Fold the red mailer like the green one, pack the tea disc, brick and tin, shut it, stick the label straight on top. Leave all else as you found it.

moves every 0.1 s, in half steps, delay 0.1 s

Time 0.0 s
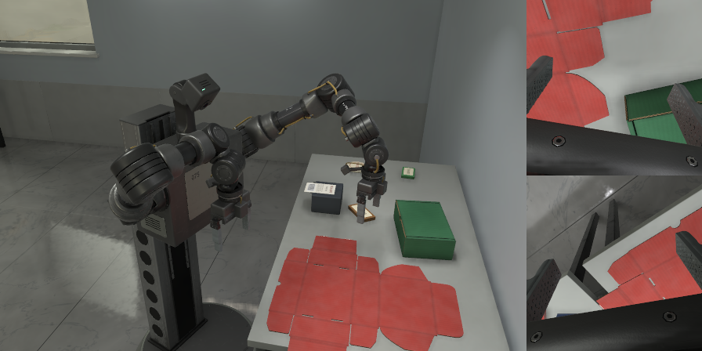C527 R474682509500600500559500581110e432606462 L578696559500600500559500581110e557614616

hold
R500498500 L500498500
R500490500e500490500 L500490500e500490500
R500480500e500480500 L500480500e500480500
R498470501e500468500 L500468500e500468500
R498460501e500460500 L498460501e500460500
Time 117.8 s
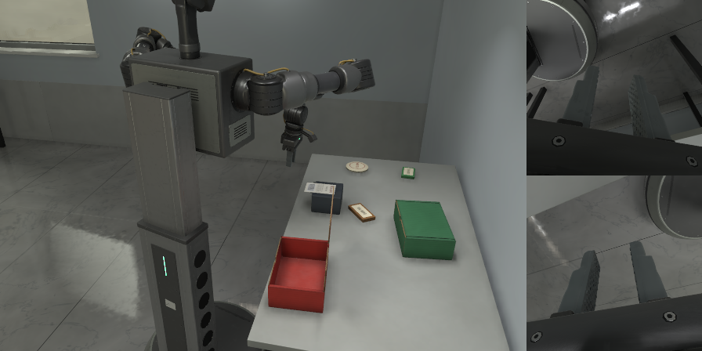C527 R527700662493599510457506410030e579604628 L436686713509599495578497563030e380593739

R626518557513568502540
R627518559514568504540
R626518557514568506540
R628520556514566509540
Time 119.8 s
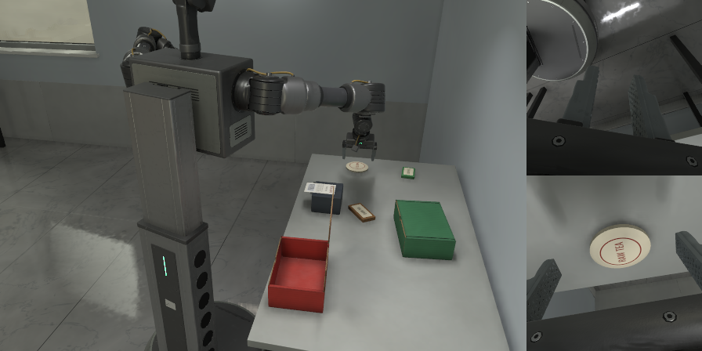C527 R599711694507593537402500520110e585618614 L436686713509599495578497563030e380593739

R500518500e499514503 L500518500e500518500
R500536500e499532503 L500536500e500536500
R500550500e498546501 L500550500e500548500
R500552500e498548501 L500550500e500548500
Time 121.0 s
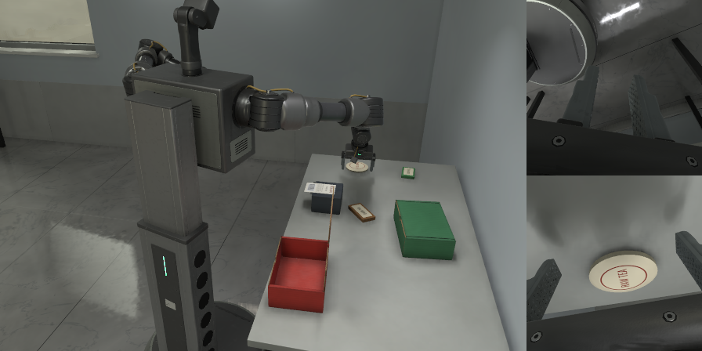C527 R599723694507593537402500520110e585630614 L436699713509599495578497563030e380605739

R524476600504544498500
R524476621504552498500
R521492602504546498500
R511520562504530498500
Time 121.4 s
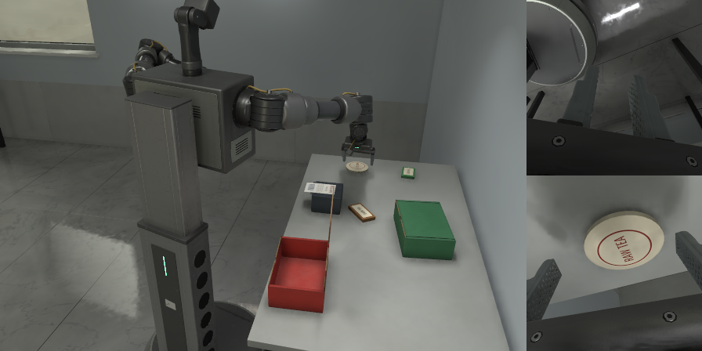C527 R603720711517592535410500544110e572633634 L436699713509599495578497563030e380605739

R506546524
R505562502
R504562498500500500495
R498540501
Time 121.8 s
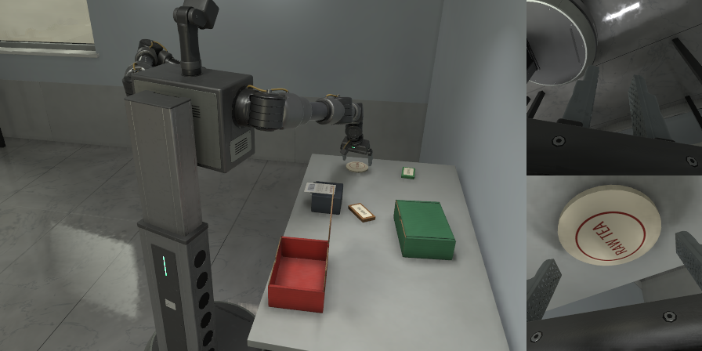C527 R604727716521591535415500552110e564639641 L436699713509599495578497563030e380605739

R497516504
R500500500499500498495
hold
R502500499500500500495
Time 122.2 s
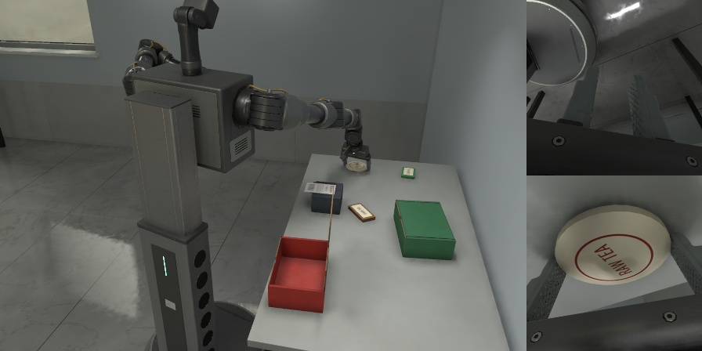C527 R604732716521592534415500552100e558644644 L436699713509599495578497563030e380605739

hold
R498500501
hold
hold
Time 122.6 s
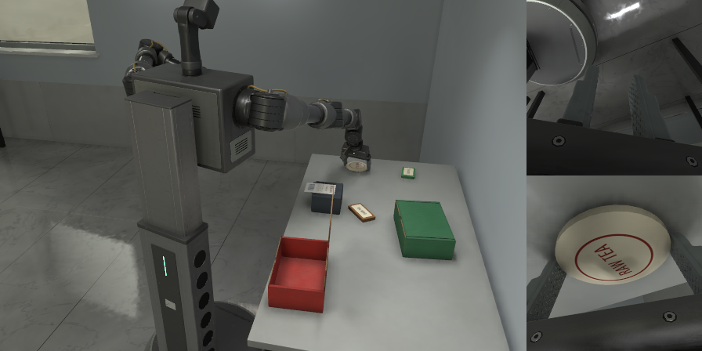C527 R604732716521592534415500552099e558644645 L436699713509599495578497563030e380605739

hold
hold
hold
hold
R502498499
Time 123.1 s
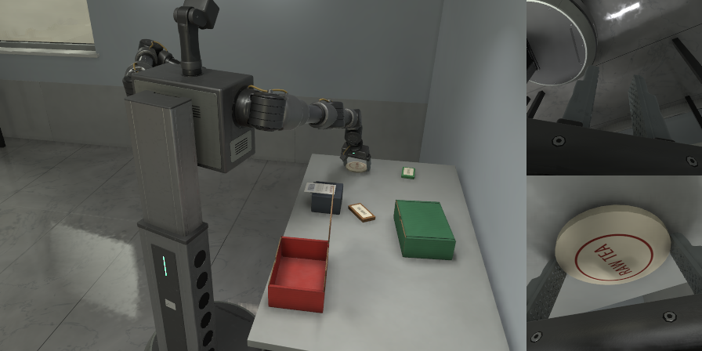C527 R604732716521592534415500552099e558644645 L436699713509599495578497563030e380605739

hold
hold
hold
hold
R500472500
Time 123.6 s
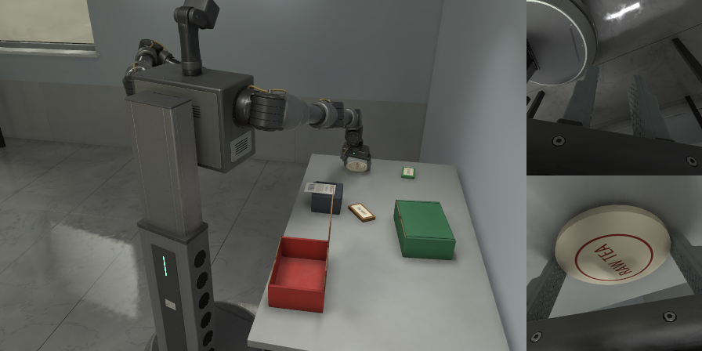C527 R604732716521592534415500552099e558644644 L436699713509599495578497563030e380605739

R500440500e554446466
R500398500e568418457
R493380495500498500500e563412461
R473388492498488501500
